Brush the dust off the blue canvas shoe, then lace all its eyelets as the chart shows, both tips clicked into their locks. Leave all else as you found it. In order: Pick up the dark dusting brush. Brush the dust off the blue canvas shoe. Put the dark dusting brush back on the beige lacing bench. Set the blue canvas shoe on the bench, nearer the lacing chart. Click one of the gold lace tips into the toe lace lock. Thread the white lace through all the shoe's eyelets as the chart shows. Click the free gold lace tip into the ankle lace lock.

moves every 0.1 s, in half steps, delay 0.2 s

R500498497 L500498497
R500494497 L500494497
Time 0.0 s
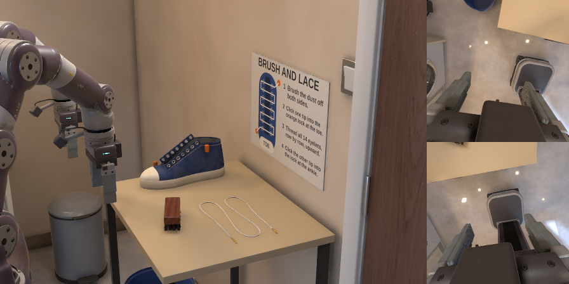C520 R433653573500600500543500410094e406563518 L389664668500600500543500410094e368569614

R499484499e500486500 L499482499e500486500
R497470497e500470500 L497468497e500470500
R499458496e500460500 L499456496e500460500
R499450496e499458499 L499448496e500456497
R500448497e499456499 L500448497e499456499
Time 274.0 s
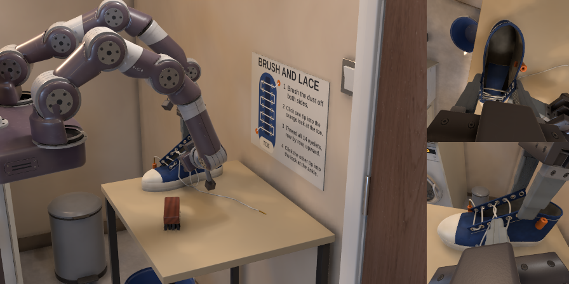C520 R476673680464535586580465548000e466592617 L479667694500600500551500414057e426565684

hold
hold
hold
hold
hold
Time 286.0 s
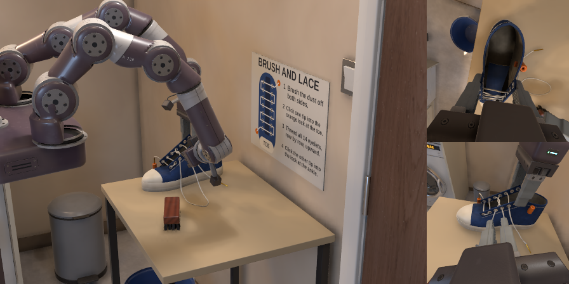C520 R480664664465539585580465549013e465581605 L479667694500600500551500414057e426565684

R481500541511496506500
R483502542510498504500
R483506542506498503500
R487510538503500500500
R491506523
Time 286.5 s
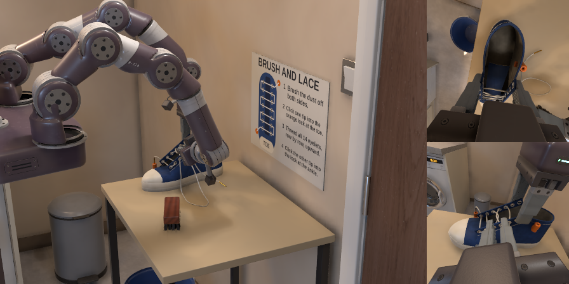C520 R475665676461530587580465548013e465588613 L479667694500600500551500414057e426565684

hold
R497498500
hold
hold
hold
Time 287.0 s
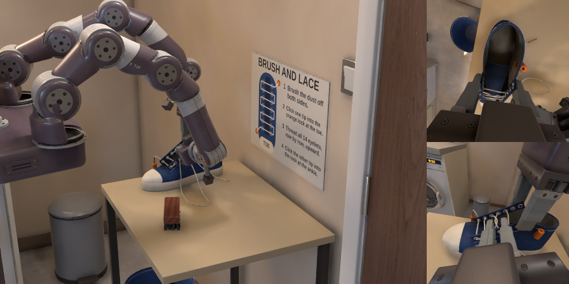C520 R474666680461529587580465548013e465590616 L479667694500600500551500414057e426565684

hold
hold
hold
hold
hold
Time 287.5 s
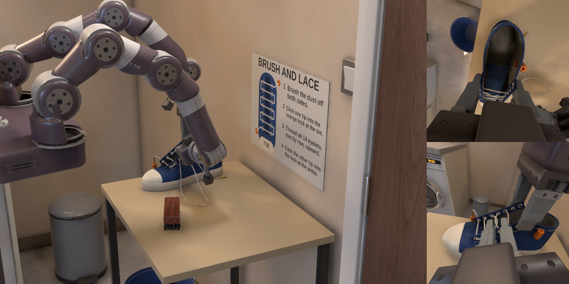C520 R474666680461529587580465548013e465590616 L479667694500600500551500414057e426565684

hold
hold
hold
hold
hold
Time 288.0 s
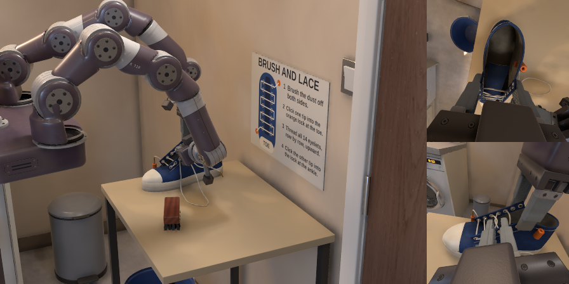C520 R474666680461529587580465548013e465590616 L479667694500600500551500414057e426565684

hold
hold
hold
R499500501500500500503
R501508501
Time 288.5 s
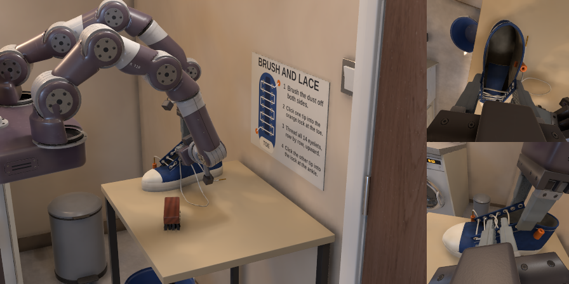C520 R474666680461529587580465548013e465590616 L479667694500600500551500414057e426565684

R506516500500500500495
R507520501
R507518504
R504518504500500500500
R504516501
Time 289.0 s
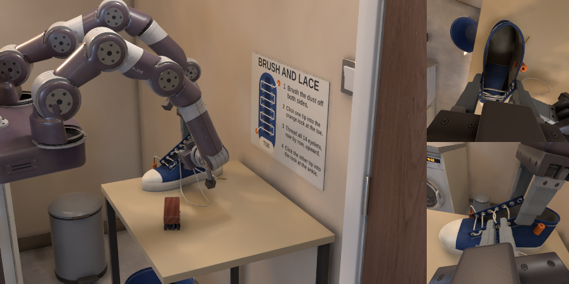C520 R476670681461529587580465548011e466593616 L479667694500600500551500414057e426565684

hold
hold
hold
hold
R497500500500500500489
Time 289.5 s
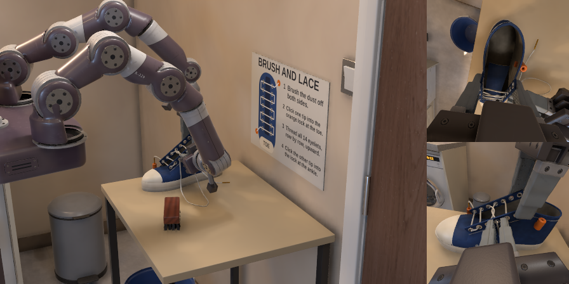C520 R477673681460529587580465548011e467597617 L479667694500600500551500414057e426565684

hold
R499498501
hold
hold
hold
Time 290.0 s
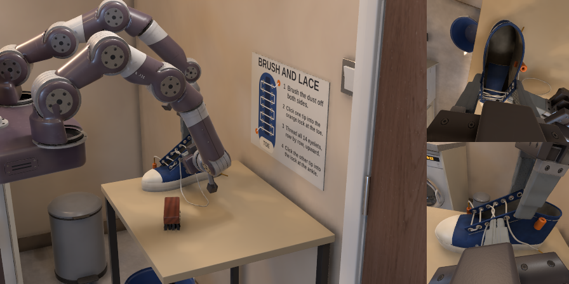C520 R477673681460528587580465548001e467597617 L479667694500600500551500414057e426565684

hold
hold
hold
hold
hold
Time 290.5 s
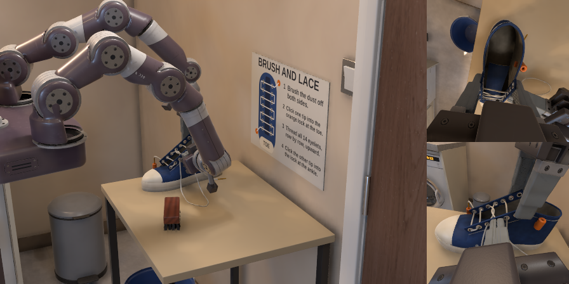C520 R477673681460528587580465548001e467597617 L479667694500600500551500414057e426565684

hold
hold
hold
R503494483494502497500
R510490465492504494500
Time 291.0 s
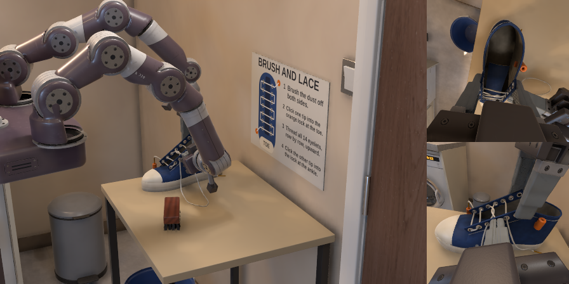C520 R477673681460528587580465548001e467597617 L479667694500600500551500414057e426565684

R513488456490504493500
R514490458487504493500
R513490459487504493500
R513490459490504493500
R514490458490504493500
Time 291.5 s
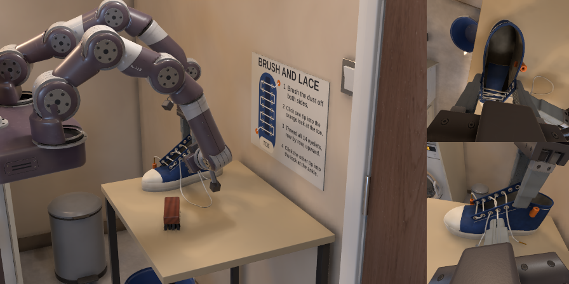C520 R480671671466538586581465548001e467590612 L479667694500600500551500414057e426565684

R512490460489504494500
R504492476493502496500
R501496493
hold
hold
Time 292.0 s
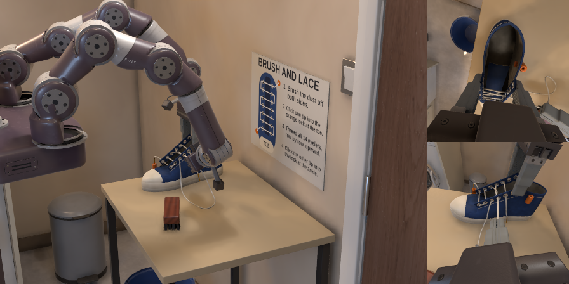C520 R484669662471546584581465547001e466583606 L479667694500600500551500414057e426565684

hold
hold
hold
hold
hold
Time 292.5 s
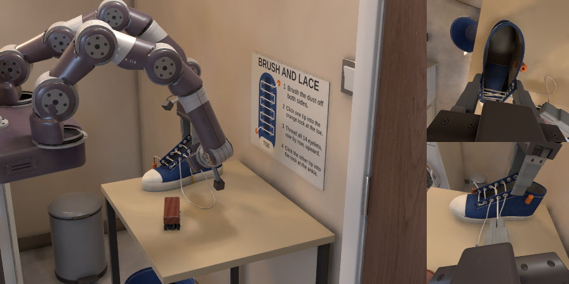C520 R484669662471546584580465548001e466583606 L479667694500600500551500414057e426565684

hold
hold
hold
hold
hold
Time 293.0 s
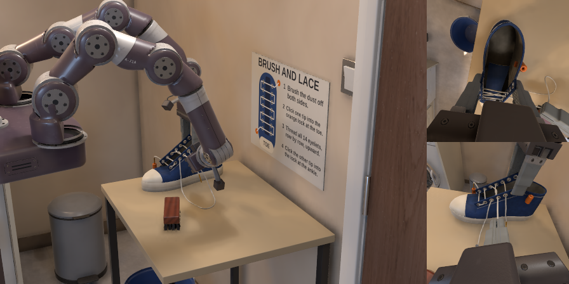C520 R484669662471546584580465548001e466583606 L479667694500600500551500414057e426565684

hold
hold
hold
hold
hold
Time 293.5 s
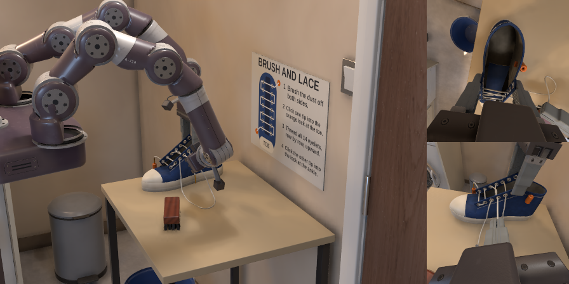C520 R484669662471546584580465548001e466583606 L479667694500600500551500414057e426565684

hold
R507498482494502497500
R519498465490504496500
R524498459489504494500
R523498458490504493500
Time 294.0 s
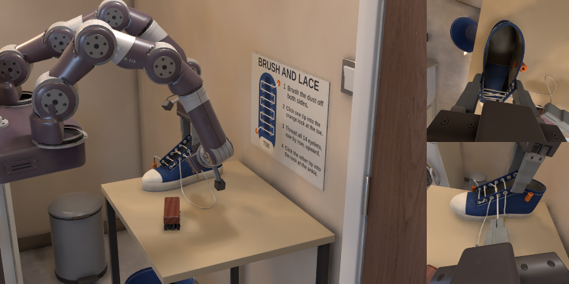C520 R485669660472549583581465548001e466582605 L479667694500600500551500414057e426565684

R523500458490504493500
R521500462490504496500
R513498476494502497500
hold
R497498500499500499500
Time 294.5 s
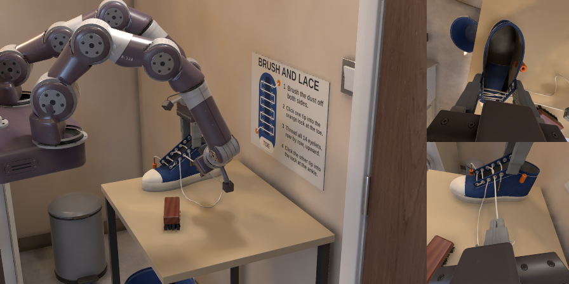C520 R492670649478557579581465547001e467579599 L479667694500600500551500414057e426565684

hold
hold
hold
hold
hold
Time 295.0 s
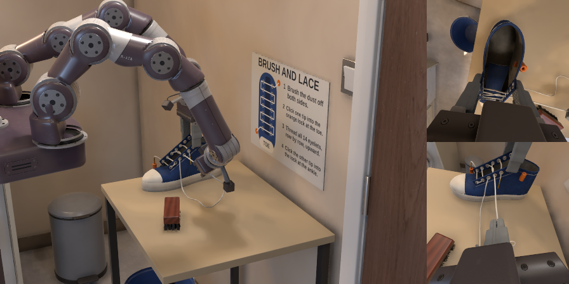C520 R492670648478557579581465548001e467578598 L479667694500600500551500414057e426565684

hold
hold
R501498496
R504498493
R503498492499500499500
R503498492
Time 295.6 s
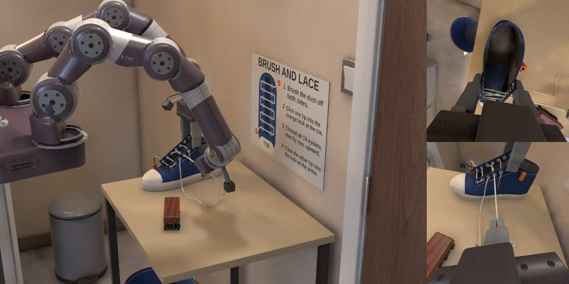C520 R493670648478557579581465548001e467578598 L479667694500600500551500414057e426565684

R503498492
R503498492
R501498493499500499500
R503498492
R503498492
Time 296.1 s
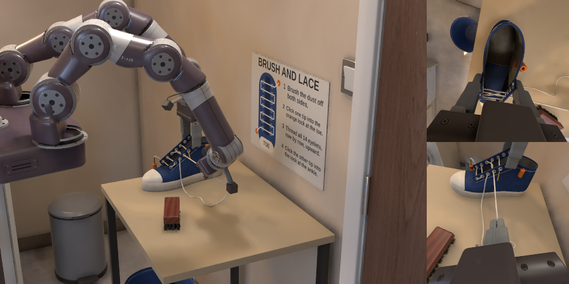C520 R494670645478558579580465548001e468579597 L479667694500600500551500414057e426565684

R503498492499502499500
R503498492
R503498492
R503498492
R503498492497500500500
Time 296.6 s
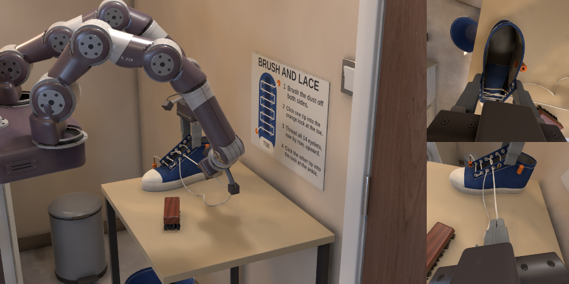C520 R496670643480559578580465548001e468578595 L479667694500600500552500414057e426565684

R503498492
R503496492
R503498492
R503498492
R503498492499500499500
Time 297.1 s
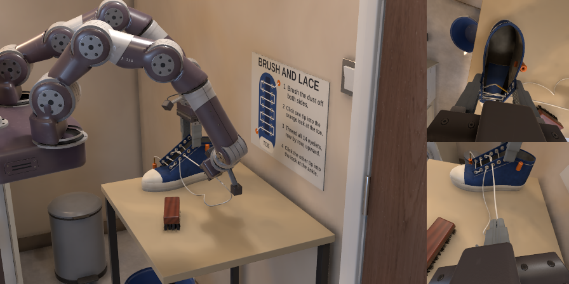C520 R497670640480560577581465548001e468578594 L479667694500600500551500414057e426565684

R503498492
R503498492
R503496492
R503496492499502499500
R503498492
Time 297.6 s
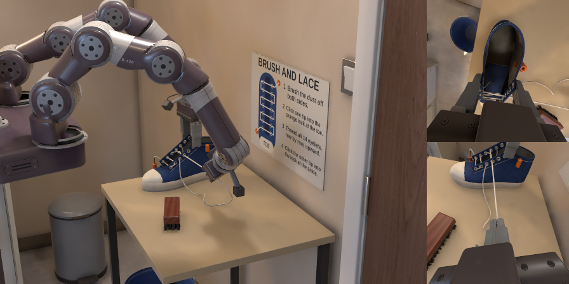C520 R499670638480560577580465548001e469579593 L479667694500600500551500414057e426565684

R501498493
R503498492499500499500e496508496 Le501502499
R503498492
R503498492
R503498492
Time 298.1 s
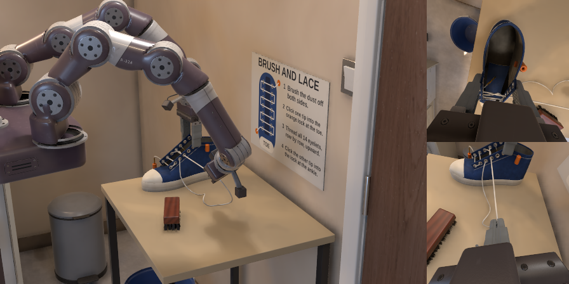C520 R500670635481561577580465548001e469579591 L479667694500600500551500414057e426565684

R503498492499500499500
R503498492
R503498492
R503498492
R501498493499502499500
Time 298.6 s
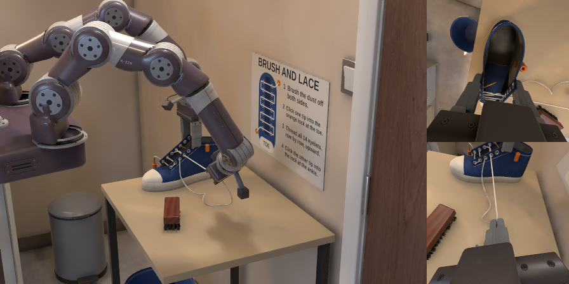C520 R502670633482562576580465548001e469580590 L479667694500600500551500414057e426565684

hold
hold
hold
R496498501 L496498501500500500523
R487498515
R479498532 L497494500
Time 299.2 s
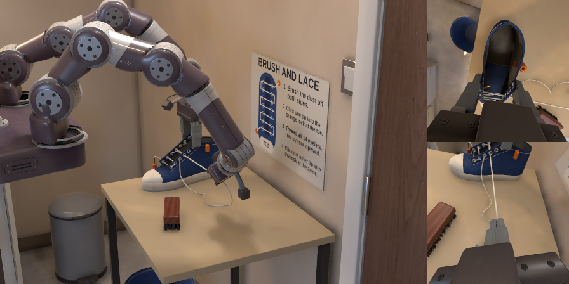C520 R502670632482562576581465548001e469580589 L479667694500600500552500414057e426565684

R474498539 L499470501
R474496537 L497444503500502497460
R483496523 L489438508501510493460
L480446517504522487460
L470460532510536479472
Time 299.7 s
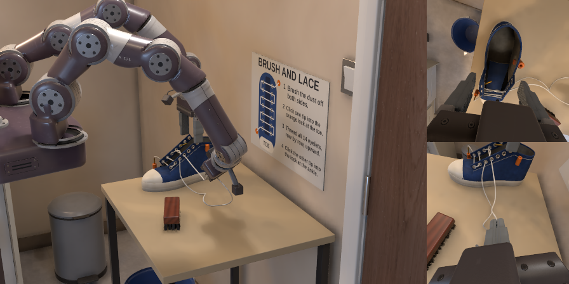C520 R498670639483563576581465548001e467577594 L479661695501600500551500414062e424561684

L461474546516542468500
L454488551517524463500
L453496552516498462500
R497498500 L456498546509488460500
L450500555513484453500
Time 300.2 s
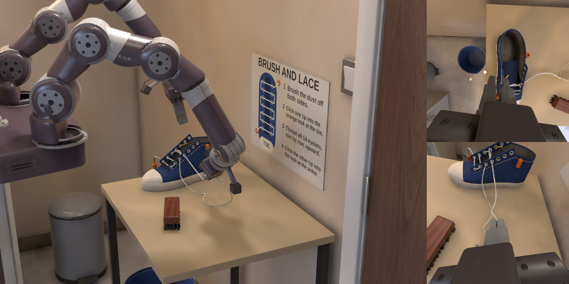C520 R497670640482562576581465548001e467577594 L471652704525597508527501404012e412545687

L439502575522478445500
L431502584526476441500
L434504573524478442500
L459510541502496459500
L492520500469524486500
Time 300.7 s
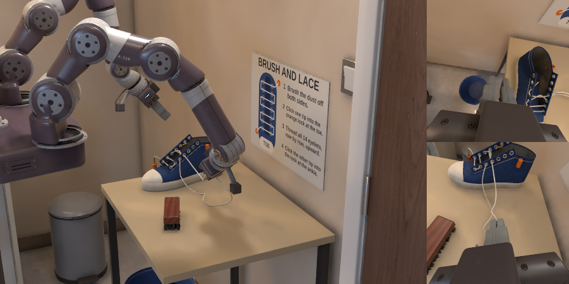C520 R497670640482562576581465548001e467577594 L456653720562573529542500409012e406543696

L513526473448544501500
L513528468443552502500
L512528469443552500500
L513528470442552495500
L513530468441550488500
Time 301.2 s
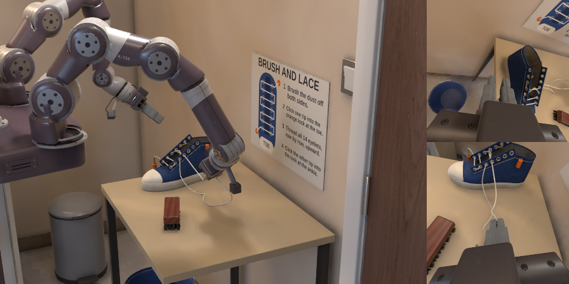C520 R497670640483562576581465548001e467577594 L454658720576565495521468408012e401552715

L512530466441548483500
L513528465439546478500
L513528465438542474497
L516526465452530477500
L520522463475514488500
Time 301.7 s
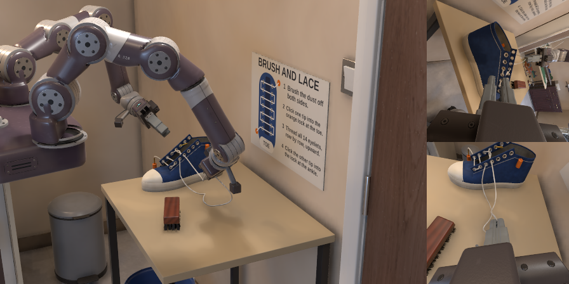C520 R497670640483563576581465548001e467577594 L458665711565535432477424439012e405581731

L526516461492504494500
L530512459
L523510472
L510506487
hold
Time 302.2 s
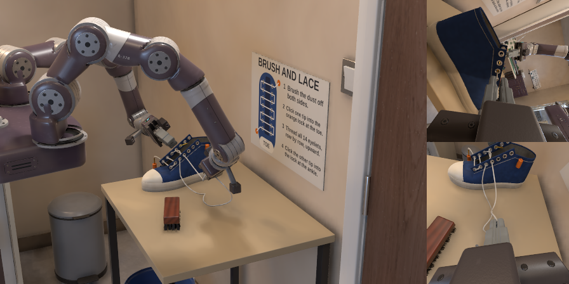C520 R497670640483563576581465548001e467577594 L465670701556510418460416462008e411602728

L499498501
hold
L500498497
L503498492
L503496489
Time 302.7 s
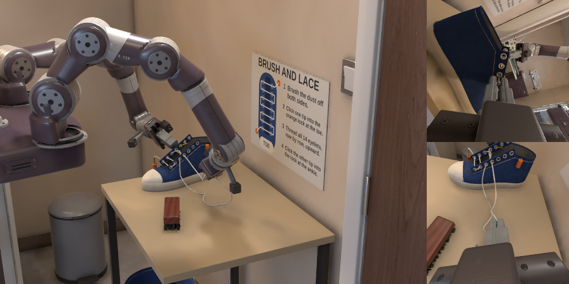C520 R497670640483562576581465548001e467577594 L466671699557510418461416462008e412603727

L503496489
L504496490
L504496490
L503498492
hold
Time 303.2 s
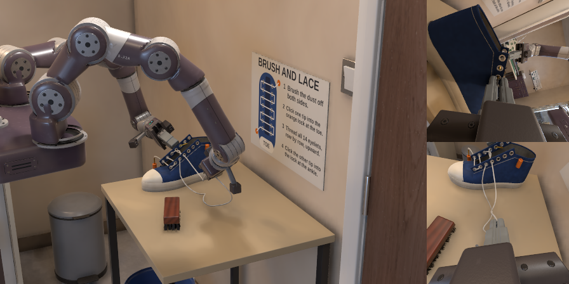C520 R497670640483562576581465548001e467577594 L468670697557511418461416462008e413602725

hold
L497498500500500500492
hold
hold
hold
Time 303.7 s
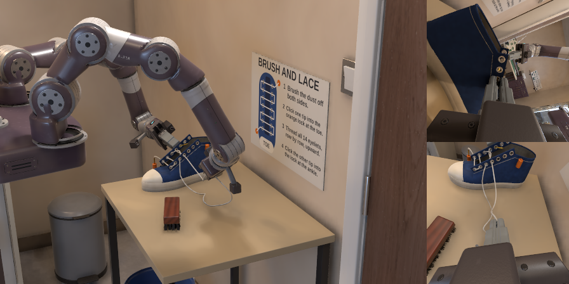C520 R497670640483562576581465548001e467577594 L468670696557511418461416462003e414602725

hold
hold
L493498501
L489500506
L487502510
L487502510
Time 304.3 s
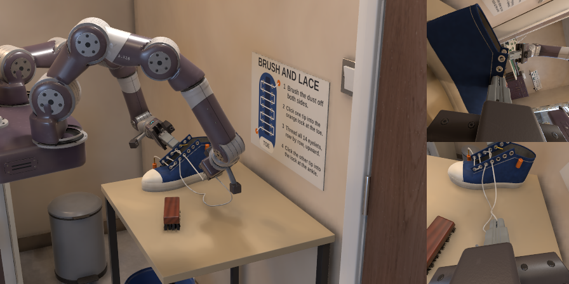C520 R497670640482562576581465548001e467577594 L468670696557511418461416462000e414602725

L487500510
L487500510
L487500513
L487500513
L487500513
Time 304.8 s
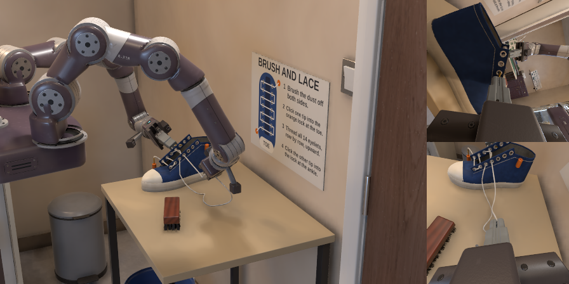C520 R497670640483562576581465548001e467577594 L465671699557511418461416462000e412602727

L487500513
hold
L496498501
hold
hold
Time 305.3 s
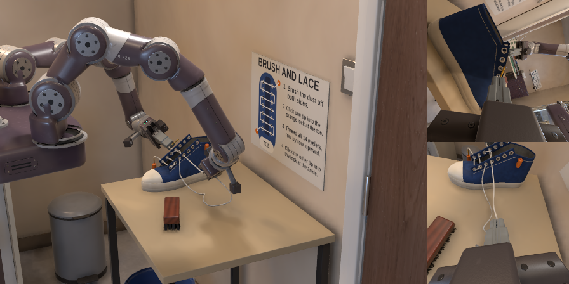C520 R497670640483562576581465548001e467577594 L462672702557511418461416462000e410603729

hold
hold
hold
hold
hold
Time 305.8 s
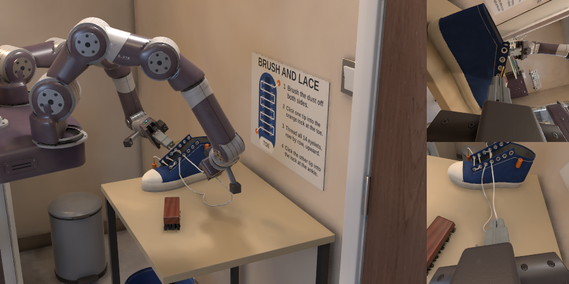C520 R497670640483562576581465548001e467577594 L462672702557511418461416462000e410603729

hold
hold
hold
hold
hold
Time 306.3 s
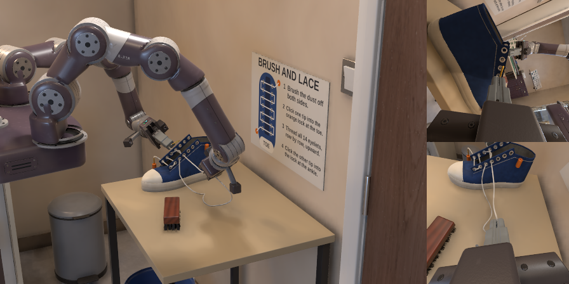C520 R497670640483562576581465548001e467577594 L462672702557511418461416462000e410603729

hold
hold
hold
hold
hold
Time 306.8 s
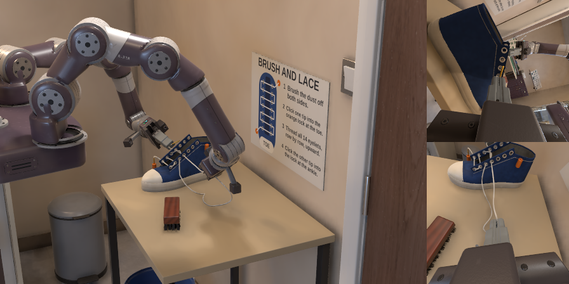C520 R497670640483562576581465548001e467577594 L462672702557511418461416462000e410603729

hold
hold
hold
hold
hold
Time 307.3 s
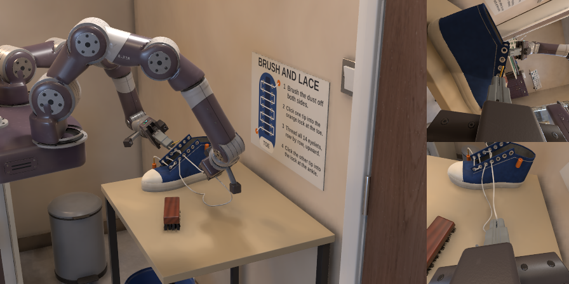C520 R497670640483562576581465548001e467577594 L462672702557511418461416462000e410603729

hold
hold
hold
hold
hold
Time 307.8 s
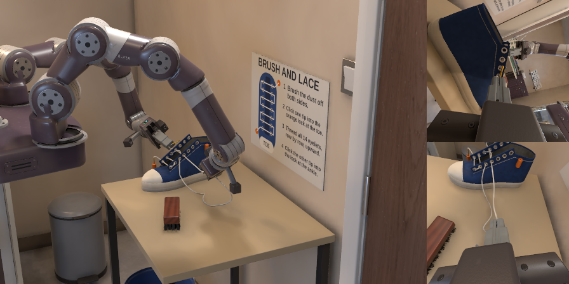C520 R497670640483562576581465548001e467577594 L462672702557511418461416462000e410603729

hold
hold
hold
hold
hold
